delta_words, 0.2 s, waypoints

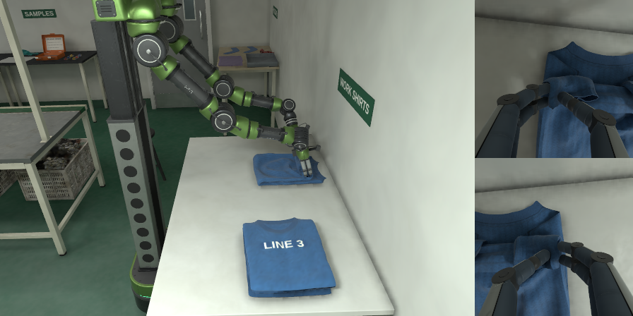R 308 863 1398, 26 97 1, 2 0 -100, 11, tips 0 -15 143, 12 14 145, -12 14 146. L 302 863 1615, 26 97 0, 2 0 -100, 10, tips 0 14 143, 12 -12 146, -12 -13 145. Base. Camera 927, -1 49 87, 100 3 0

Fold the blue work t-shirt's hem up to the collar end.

R right 1 up 1 near 4 open 38t500482502i500517502m500518501 L up 1 away 4 open 39t500519502i500482500m500481501 B500500500
